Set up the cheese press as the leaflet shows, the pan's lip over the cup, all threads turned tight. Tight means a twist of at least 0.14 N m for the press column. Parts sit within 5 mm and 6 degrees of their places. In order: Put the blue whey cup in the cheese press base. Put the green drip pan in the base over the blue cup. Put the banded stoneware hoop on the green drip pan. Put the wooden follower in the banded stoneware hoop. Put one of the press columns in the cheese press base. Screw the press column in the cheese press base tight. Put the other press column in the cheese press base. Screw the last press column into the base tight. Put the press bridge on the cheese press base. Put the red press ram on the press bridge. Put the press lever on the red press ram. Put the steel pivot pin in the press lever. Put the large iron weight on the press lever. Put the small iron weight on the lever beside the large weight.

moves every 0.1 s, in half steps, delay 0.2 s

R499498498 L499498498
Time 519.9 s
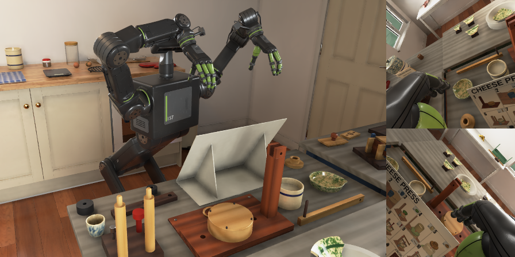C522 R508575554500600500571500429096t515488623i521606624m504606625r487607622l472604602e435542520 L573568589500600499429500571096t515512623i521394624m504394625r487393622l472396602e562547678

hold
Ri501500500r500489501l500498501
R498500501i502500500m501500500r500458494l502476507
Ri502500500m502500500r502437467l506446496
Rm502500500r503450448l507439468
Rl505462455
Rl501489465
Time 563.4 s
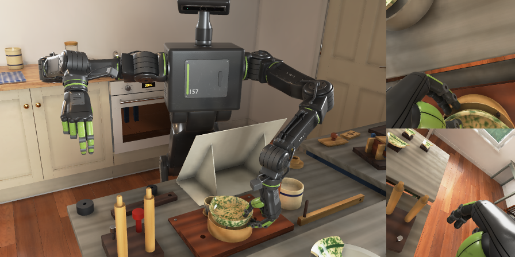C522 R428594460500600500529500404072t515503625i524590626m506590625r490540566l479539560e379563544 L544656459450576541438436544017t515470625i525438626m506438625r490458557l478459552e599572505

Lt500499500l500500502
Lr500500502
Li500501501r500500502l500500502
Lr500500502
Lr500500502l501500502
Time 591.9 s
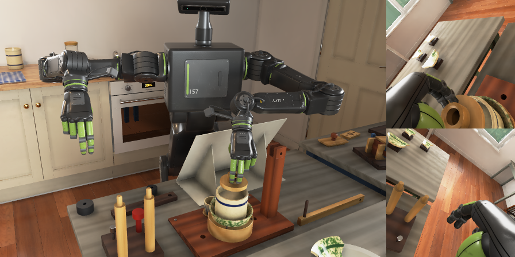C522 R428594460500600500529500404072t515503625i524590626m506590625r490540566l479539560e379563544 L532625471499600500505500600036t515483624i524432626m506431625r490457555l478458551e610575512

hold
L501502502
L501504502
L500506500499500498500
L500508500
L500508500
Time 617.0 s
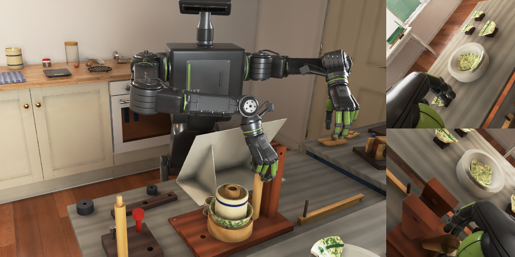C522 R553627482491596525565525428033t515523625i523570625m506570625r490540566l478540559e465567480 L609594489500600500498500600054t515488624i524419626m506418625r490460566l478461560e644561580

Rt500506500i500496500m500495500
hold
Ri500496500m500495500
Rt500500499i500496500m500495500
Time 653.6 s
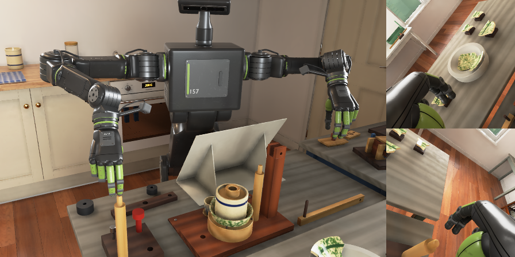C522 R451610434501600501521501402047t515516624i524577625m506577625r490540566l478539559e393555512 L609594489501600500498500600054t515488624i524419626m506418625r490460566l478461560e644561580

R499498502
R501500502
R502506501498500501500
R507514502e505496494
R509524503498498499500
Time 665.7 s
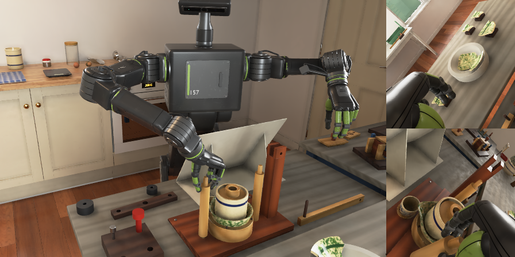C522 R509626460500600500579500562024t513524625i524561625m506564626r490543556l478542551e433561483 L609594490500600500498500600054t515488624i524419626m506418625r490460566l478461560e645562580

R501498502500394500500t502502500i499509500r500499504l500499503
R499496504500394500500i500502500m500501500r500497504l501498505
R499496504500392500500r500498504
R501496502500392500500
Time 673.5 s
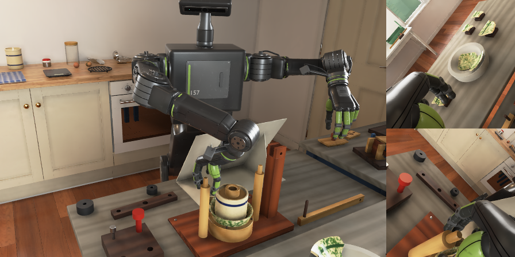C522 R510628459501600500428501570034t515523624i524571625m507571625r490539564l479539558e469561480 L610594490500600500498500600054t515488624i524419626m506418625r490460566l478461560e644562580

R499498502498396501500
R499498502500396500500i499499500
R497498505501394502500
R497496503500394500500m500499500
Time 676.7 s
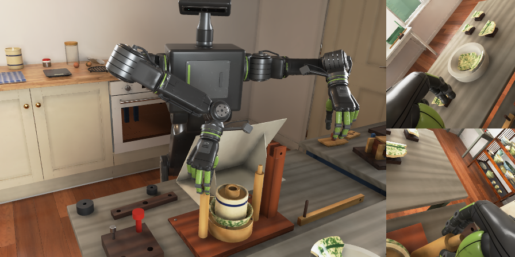C522 R509628460500600499452500412020t513530624i524563625m506566625r490541558l478541553e452544482 L609594489500600500498500600054t515488624i524419626m506418625r490460566l478461560e644562580

R502498506502608499500e558532499
R504498505501608498500
R504498505501608498500t502518494i497488496r499502499
R502498506501608498500
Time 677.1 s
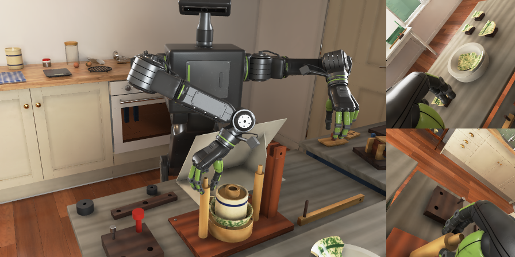C522 R509628459499600499403499476020t515531624i525564625m506566625r490542556l478542551e466551481 L609594489500600500498500600054t515488624i524419626m506418625r490460566l478461560e644562580

R502500506499608498500
R502500506499608498500
R502500506501610498500
R501500504501610496500
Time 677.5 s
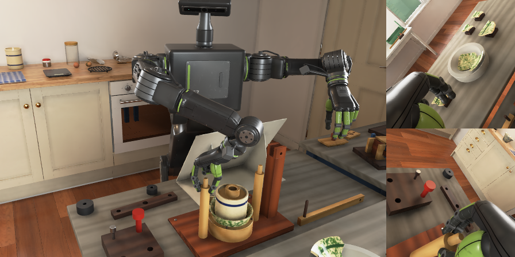C522 R509628459499600499423500563020t517530624i524564625m506565625r489543555l478542551e470561480 L609594489500600500498500600054t515488624i524419626m506418625r490460566l478461560e644562580

R501500504499608496500
R501500502499608498500t498519493
R501500502499610498500e418500500
R499502502497610497500
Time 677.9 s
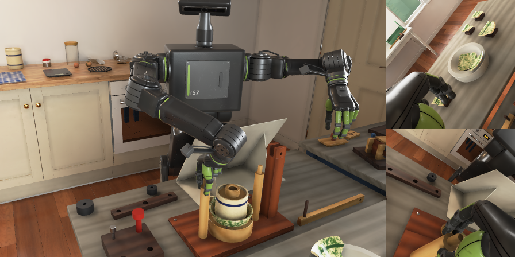C522 R509628459499600500493500600020t517529624i524563625m506564625r489543555l478542551e459565479 L609594490500600500498500600054t515488624i524419626m506418625r490460566l478461560e644562580

R499502502497610497500
R498500501499610498500t499520494i498490497m500491497
R498502501498610499500
R498502501498602499500
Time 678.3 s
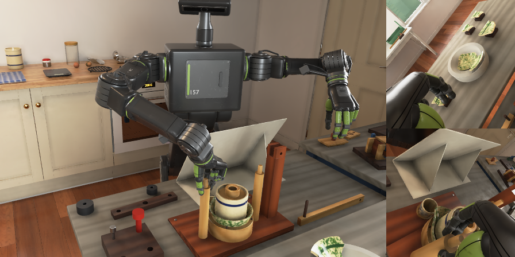C522 R509628460499600500569500572020t515528624i524562625m506564625r489543555l478542551e437563482 L609594490500600500498500600054t515488624i524419626m506418625r490460566l478461560e644562580

R498500501499564498500
hold
hold
hold
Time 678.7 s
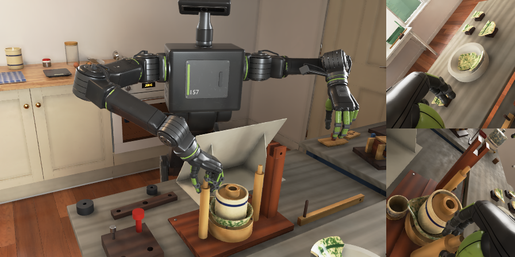C522 R509628460500600500595500531020t513528624i524562625m506565625r489543555l478542551e426559486 L609594490500600500498500600054t515488624i524419626m506418625r490460566l478461560e645562580

R498498501500500500500
hold
hold
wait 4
Rt503521493i499491497
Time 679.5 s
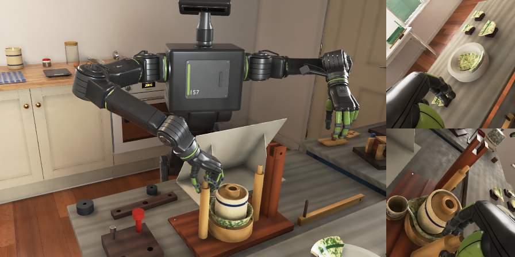C522 R509628460500600500595500531020t513528624i524562625m507565625r489543555l478542551e425559486 L609594490500600500498500600054t515488624i524419626m506418625r490460566l478461560e644562580

Rt503520494i499492498
R498500501500496500500t501510498i499496499m500496499
R498500501500490500500t499500500i499500500m500501500
R498502499500466500500t499498500i499502500m500502500
R499502498500432500500t499496500i500504500m500504500
R499500498500408500500t500495500i500506500m500505500r500498502l500499502
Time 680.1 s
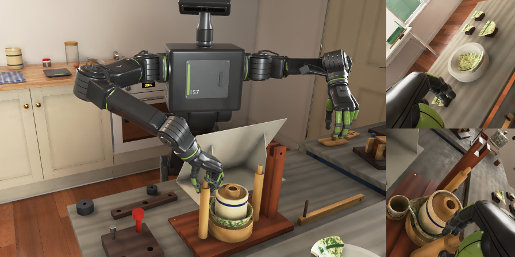C522 R509628460500600500593500537023t514527624i524563625m507566625r489543555l478542551e426560486 L609594490500600500498500600054t515488624i524419626m506418625r490460566l478461560e644562580

R500498500500398500500i500506500r500499504l500499503
R501498504500392500500t501498500r500498507l501498506
R502498506500390500500t501500500l501499504
R501496504500392500500r500500503l500500503
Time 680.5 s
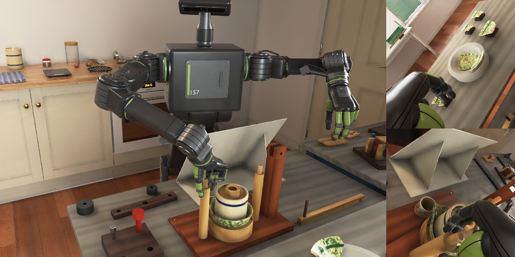C522 R509629459500600499547500588033t514523624i524570625m507571625r490542558l478541553e441565481 L609595489500600500498500600054t515488624i524419626m506418625r490460566l478461560e644562580

R501496502501392502500r500500502l500500502
R499496502501392502500i500499500r500500502
R499496502500392500500r500500502
R501498504498390501500r500500502l501500501e542470506
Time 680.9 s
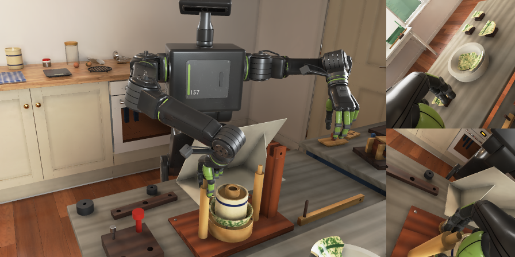C522 R510628459501600500457500590034t515523624i524571625m507571625r490541564l478540558e466565480 L610594490500600500498500600054t515488624i524419626m506418625r490460566l478461560e644562580

R501498504498390501500e530450508
R499496502500392500500r500499501
R499496502500392500500i500499500l500499501
R499498502500392500500
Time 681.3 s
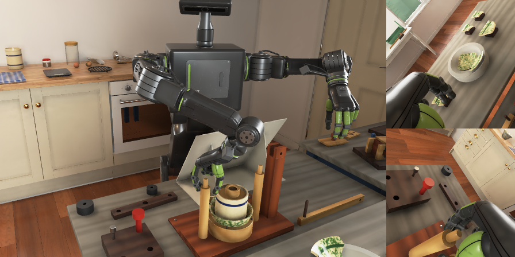C522 R510628460500600500404500529034t515523624i524571626m507571625r490541566l479540559e471556481 L609594490500600500498500600054t515488624i524419626m506418625r490460566l478461560e645562580

R497498503500394500500
R497498503500394500500
R497498503500392500500m500499500
R497498503500392500500e431486500
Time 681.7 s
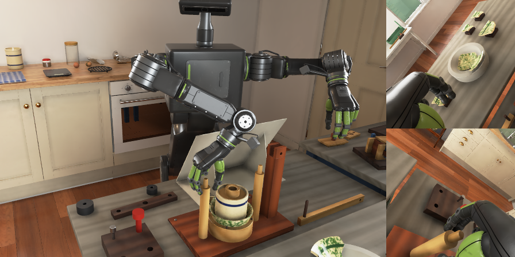C522 R510628460500600500409500459034t515523624i524571626m507572625r490540566l478539560e467550481 L609594489500600500498500600054t515488624i524419626m506418625r490460566l478461560e645562580

R497498503500392500500
R496498501500394500500
R494498500500394500500
R494498500500392500500
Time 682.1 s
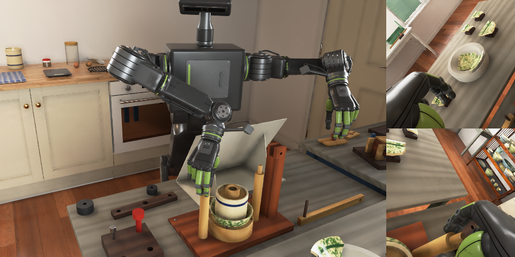C522 R510629461500600500469500405034t515523624i524571626m507571625r490540566l478539560e452545481 L609594490500600500498500600054t515488624i524419626m506418625r490460566l478461560e644562580

R494498500500392500500e412488527
R494498500498420501500
R496498499498466499500
hold
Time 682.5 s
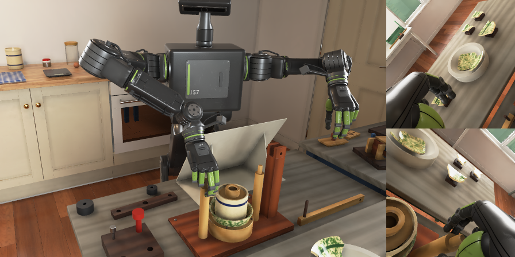C522 R509628461500600500551500414033t515523624i524571626m507571625r490540566l478539560e431542487 L609594490500600500498500600054t515488624i524419626m506418625r490460566l478461560e645562580

hold
Rt500501500i500498500m500499500
Rt500505500i500494500m500495500
R496498501500500500500m500495500
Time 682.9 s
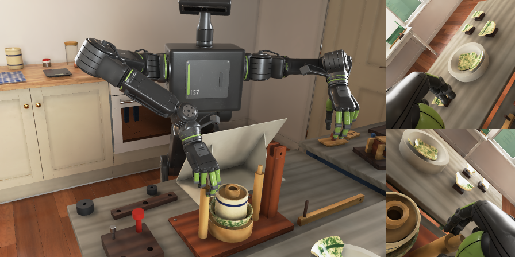C522 R509629461500600499553499415033t515523624i524570626m507571625r490540566l478539560e430542487 L610594490500600500498500600054t515488624i524419626m506418625r490460566l478461560e644562580

Rt500505500i500494500m500495500
Rt500504500i500495500m500499500
Rt501506499i499496499m500496499
Rt502520494i498490497m499490496r500501498l501501498
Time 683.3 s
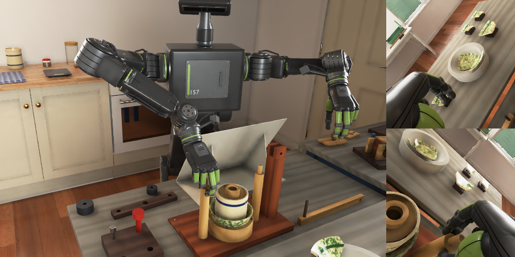C522 R509628461500600499553499415024t515527625i524564626m507567626r490540566l478539560e430542487 L609594490500600500498500600054t515488624i524419626m506418625r490460566l478461560e644562580

Rt503529488i498486494m499485493r500500497
Rt502522492i498489496m499489495l501501497
R498498501500530500500t502522492i498488496m500487495r500500497
R501496502500574500500t502523492r500500497l501500498e554508479
R503496503499602498500r500500497l500500498
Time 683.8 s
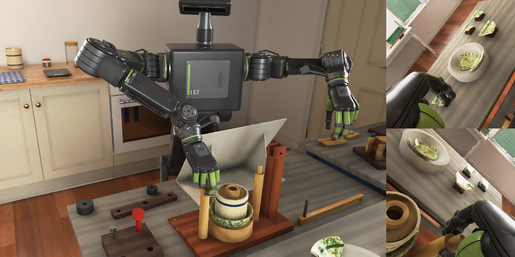C522 R509629461500600500550500414020t515529624i524563625m506565625r490540563l479540557e430542487 L609594490500600500498500600054t515488624i524419626m506418625r490460566l478461560e644562580

R503498503499610498500e597510476
R503496503499610498500t503526491i498487496m499486495r500501497l500500498
R502496506500610500500t504528490i498486495m499484494l500501498
R502498506502610499500r500501497l500501498
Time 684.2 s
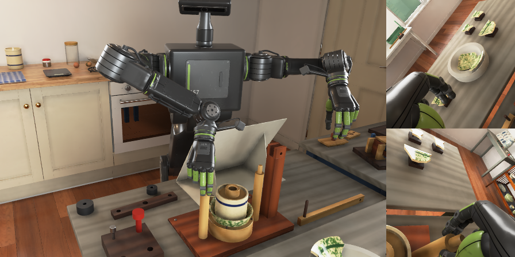C522 R509629460501600499467500405020t513530624i524562625m507566626r490540560l479540554e450545482 L609595489500600500498500600054t515488624i524419626m506418625r490460566l478461560e644562580

R504498505502610499500t505525490l500501498
R504498505502610499500t505523492i497487496m498485494r500501498l500501498
R504498505501610498500t505521493i497488496m498486495
R502500506499610498500t504520493m499486494r500501499e542528502
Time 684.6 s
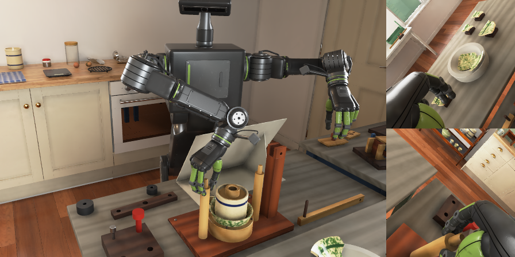C522 R509629459500600499412499452019t514531624i525563625m507566626r490541557l478541552e462551480 L609594489500600500498500600054t515488624i524419626m506418625r490460566l478461560e644562580

R502500506501610498500t502518494r500502499e537514503
R504498505501610498500i498487496m500487495
R503498503501610498500m500488495
R501500504499610496500t500518494
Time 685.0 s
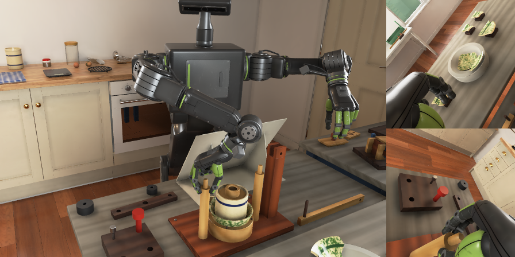C522 R509629459499600499409499542020t517530624i525564626m506566626r490543556l478542551e471558481 L609594489500600500498500600054t515488624i524419626m506418625r490460566l478461560e644562580

R501500504499610496500
R501500504501592498500
R501500504501566498500t500520494
R503500503499548496500
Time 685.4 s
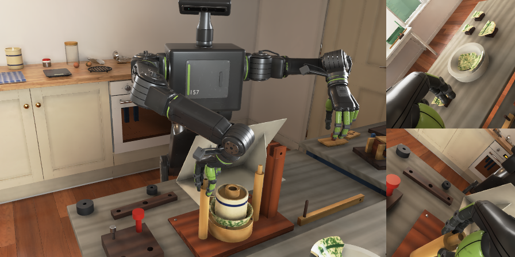C522 R509629459499600500465500594020t516529624i525563626m506565625r490543555l478542551e465564480 L609594489500600500498500600054t515488624i524419626m506418625r490460566l478461560e644562580

R502500501499542496500
R502500501499542498500
R502500501499544498500
R501500502499544496500
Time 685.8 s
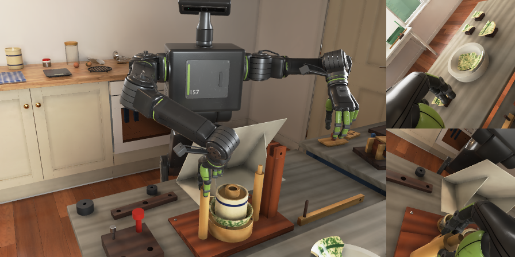C522 R509629459499600500499500600020t516529624i525563626m506565625r490543555l478542551e458564479 L609594490500600500498500600054t515488624i524419626m506418625r490460566l478461560e644562581

R501500502499542496500t500519493i497490496m499490496
R501500502499542498500
R501500502499542498500
R502500499498544499500t503523493i498489497m500489496
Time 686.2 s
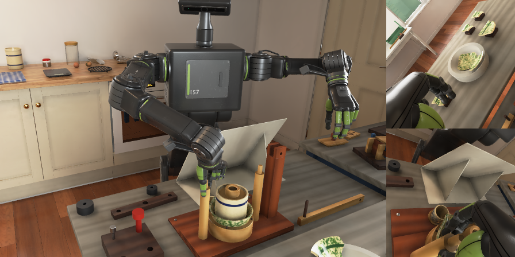C522 R509629459499600500530500595020t514529624i524562625m506565625r490543555l478542551e450565480 L609594490500600500498500600054t515488624i524419626m506418625r490460566l478461560e644562580

R502500499498544499500t505527491i498488496m500487495
R502500499499544496500t506528489i497487495m500486494
R502500499499544496500t507527490i497488496
R501500498498536499500t508526491i497490496m499487495
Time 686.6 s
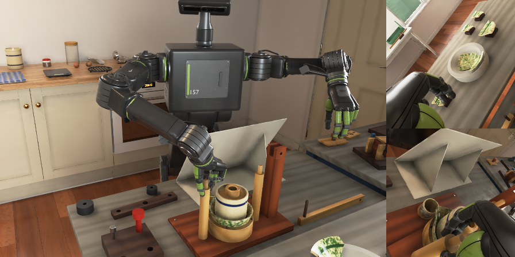C522 R508629460499600501559500581019t511529624i524560625m507565625r490543555l478542551e441564481 L609594490500600500498500600054t515488624i524419626m506418625r490460566l478461560e644562580

R501500498498524499500
R501500498498518499500t511524492
R503500497498516499500t511523493i498491497m499487495
R498498501500498500500t512522493i498492497
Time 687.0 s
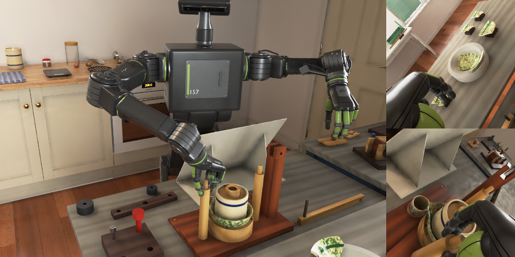C522 R508629460500600501573500569019t509529624i524560625m506565625r490543555l478542551e436564482 L609594490500600500498500600054t515488624i524419626m506418625r490460566l478461560e644562580

R498498501
Rt512523493
hold
hold
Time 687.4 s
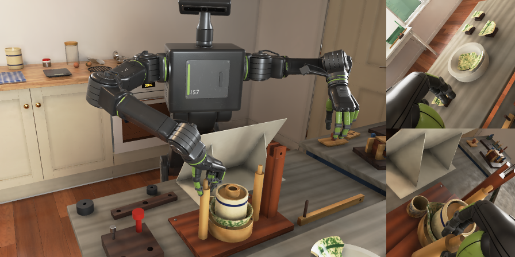C522 R508629460499600501572500569019t511529624i524561625m506565625r490543555l478542551e436563482 L610595489500600500498500600054t515488624i524419626m506418625r490460566l478461560e645562580

Rt509519495i498493498m500490497
Rt503507499i499497500m500496499
Rt500499500i500501500m500501500
Rt500497500i500503500m500503500
Rt500496499i500505499m500505499
Rt502491500i500513500m500510500r500499502l500499501
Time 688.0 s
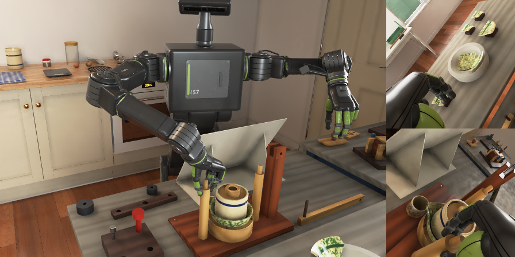C522 R508629460499600501573500569022t511527624i524562625m506566626r490543555l478542551e435563482 L609594490500600500498500600054t515488624i524419626m506418625r490460566l478461560e644562580

Rt503493500m500506500r500498506l501498505
Ri500507500r500498504l501499504
Rt502499500r500498507l501498504
Rt501500500l500499504
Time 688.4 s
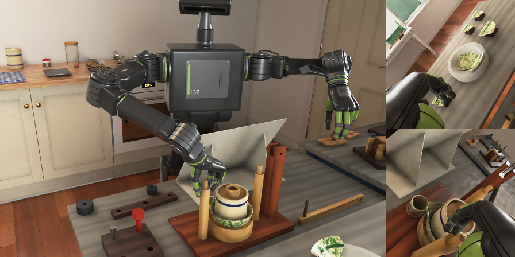C522 R508629460499600501573500569039t513520624i524573625m506575625r490542558l478541553e435563482 L610594489500600500498500600054t515488624i524419626m506418625r490460566l478461560e645562580

Rr500499505l500499504
Rl500500502
R499496502l501500501
R499486502
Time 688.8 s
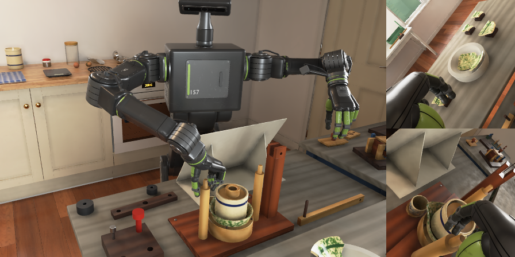C522 R508629460499600501573500568041t515519624i524574625m506575625r490540565l478539558e435563482 L609594490500600500498500600054t515488624i524419626m506418625r490460566l478461560e645562580

R499474502l500500501
R496452501500498500500
R496434501500492500500
R499424502500482500500
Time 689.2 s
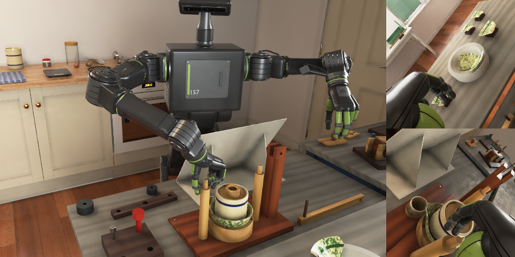C522 R509626460499600500573500568041t515519624i524574625m506575625r490540566l479539559e435562482 L609594489500600500498500600054t515488624i524419626m506418625r490460566l478461560e644562580

R499424502500470500500
R499434502500456500500
R499446502500446500500
R496452501502442499500
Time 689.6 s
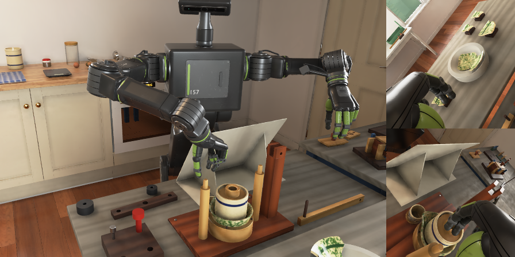C522 R508611460499600500563500578041t515519624i524574625m506575625r490540566l478539560e437555482 L609594490500600500498500600054t515488624i524419626m506418625r490460566l478461560e644562580

R496452501502440499500
R497456503500444500500
R497464503498452501500
R499472502500464500500
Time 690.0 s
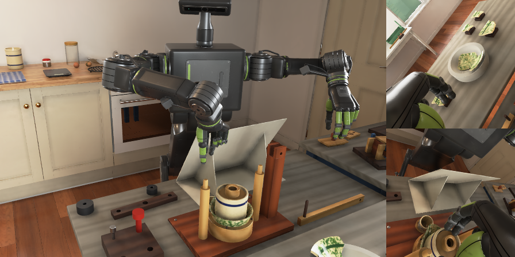C522 R508600460500600500524500597041t515519624i524574625m506575625r490540566l478539560e449551481 L610594489500600500498500600054t515488624i524419626m506418625r490460566l478461560e644562580

R499482502500478500500e528482502
R496490501500490500500
hold
hold
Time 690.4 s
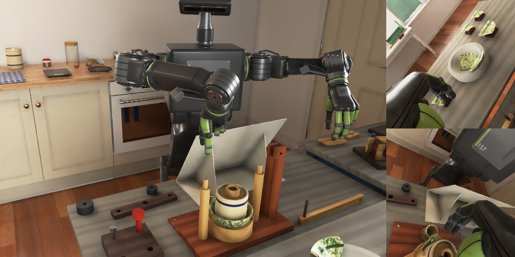C522 R508594460500600500495500600041t515519624i524574625m506575625r490540566l478539560e456547481 L609594490500600500498500600054t515488624i524419626m506418625r490460566l478461560e645562580

R499500502500500500500
hold
B494501500
R497498503 B483503500
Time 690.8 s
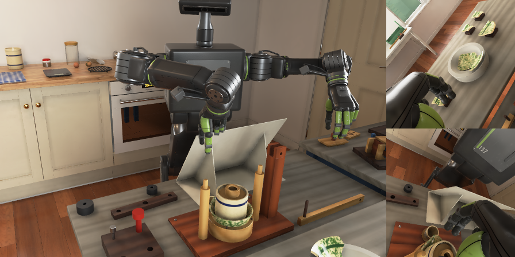C522 R508594460500600500495500600041t515519624i524574625m506575625r490540566l478539560e457547481 L609594489500600500498500600054t515488624i524419626m506418625r490460566l478461560e644562580

B469506500
B458509500
B449510500
B443511499
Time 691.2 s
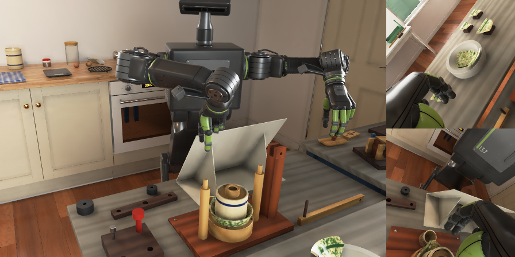C522 R508594468500600500495500600041t515519624i524574625m506575625r490540566l478539560e456546488 L609595498500600501498499600054t515488624i524419626m506418625r490460566l478461560e645562588

B440512499
B441512500
B444511500
B451510500
